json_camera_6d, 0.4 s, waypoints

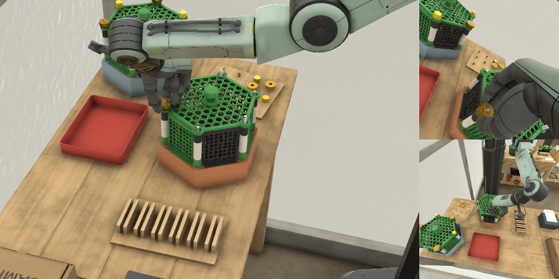R -99 -86 1371, -2 74 68, 55 -56 62, 23, tips 20 34 149, 31 77 150, 8 76 150, -14 52 68. Camera 1038, 3 -75 -67
{"arm": {"position": [-0.099, -0.086, 1.371], "rotation": [-0.835, -0.384, 0.394, 0.550, -0.558, 0.622], "gripper": 0.023, "thumb": [0.020, 0.034, 0.149], "index": [0.031, 0.077, 0.150], "middle": [0.008, 0.076, 0.150], "ring": [-0.014, 0.052, 0.068]}}

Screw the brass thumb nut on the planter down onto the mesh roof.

{"arm": {"position": [-0.098, -0.086, 1.371], "rotation": [-0.974, -0.170, 0.149, 0.225, -0.656, 0.721], "gripper": 0.032, "thumb": [0.020, 0.029, 0.148], "index": [0.031, 0.082, 0.150], "middle": [0.008, 0.083, 0.150], "ring": [-0.014, 0.051, 0.070]}}
